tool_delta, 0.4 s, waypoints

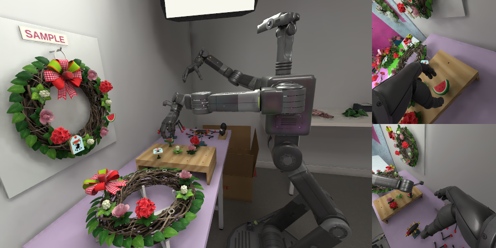R 47 28 1249, 7 88 -48, -99 0 -14, 96, tips 15 -12 123, 21 106 124, 4 106 125, -13 107 122, -28 104 102. L -122 328 958, 0 100 -1, 56 1 83, 62, tips 15 -8 124, 24 -85 125, 7 -85 125, -10 -40 66, -21 -39 59. Base. Camera 404, -2 27 96, 100 7 0

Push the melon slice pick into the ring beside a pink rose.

R502501500500500500500 L501504503499500499501t500499500i500500500m500500500r500500500l500500500 B500500500
